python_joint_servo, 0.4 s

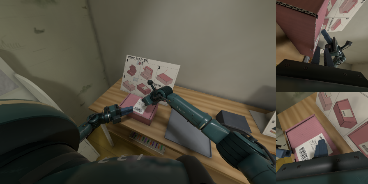R joints 59 -4 -73 62 -120 51 -9, 522 196 87, 24 60 -76, 93 -36 1, 0. L joints -25 30 5 111 -61 34 1, 410 232 97, 77 -64 -7, 9 1 100, 13. Torso joints 429. Base. Head 26 42. Camera 104 36 563, 67 33 -67, 44 -90 0
right.servo_j([1.032, -0.078, -1.275, 1.089, -2.102, 0.889, -0.156])
right.gripper.move(0.000)
left.servo_j([-0.441, 0.517, 0.094, 1.932, -1.062, 0.590, 0.017])
left.gripper.move(0.013)
torso.move(0.429)
base.move(0.000, 0.000, 0.000)
head.move(0.453, 0.733)

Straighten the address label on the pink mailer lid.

right.servo_j([1.032, -0.056, -1.285, 1.168, -2.138, 0.916, -0.087])
left.servo_j([-0.451, 0.531, 0.123, 1.933, -1.042, 0.609, 0.021])
head.move(0.452, 0.733)
